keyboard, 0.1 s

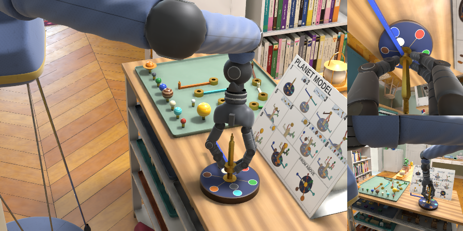R 151 972 1295, -6 96 -26, 97 -2 -26, 24, tips 0 -24 176, 15 21 177, -15 24 178. Base. Camera 1047, 0 53 85, 100 1 0

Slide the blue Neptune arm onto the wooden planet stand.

> f1 x15 middle 0 1 0
